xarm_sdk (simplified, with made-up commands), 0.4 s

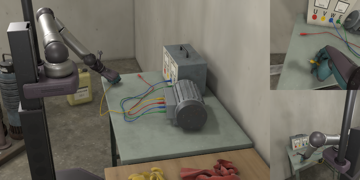R 377 328 -2, 18 35 -92, 89 -45 0, 0, tips 18 35 106, 19 55 108, 6 43 66, -10 41 58, -21 40 53. Base. Camera 140 -1697 1010, 16 87 -46, 98 -19 -2
arm.set_servo_cartesian([377.1, 327.6, -1.7, 180.0, -22.9, 63.3])
arm.set_gripper_position(0)
arm.move_thumb(17.6, 35.3, 106.1)
arm.move_index(18.6, 55.1, 108.4)
arm.move_middle(6.4, 43.4, 65.8)
arm.move_ring(-9.8, 40.5, 58.3)
arm.move_little(-21.3, 39.6, 53.0)
base.move(0.0, 0.0, 0.0)

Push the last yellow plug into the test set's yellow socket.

arm.set_servo_cartesian([404.7, 315.5, 46.6, 184.8, -24.0, 54.0])
arm.set_gripper_position(4)
arm.move_thumb(21.7, 60.4, 88.4)
arm.move_index(24.9, 31.0, 88.3)
arm.move_middle(6.4, 44.4, 62.8)
arm.move_ring(-9.8, 40.8, 56.7)
arm.move_little(-21.1, 40.3, 52.1)
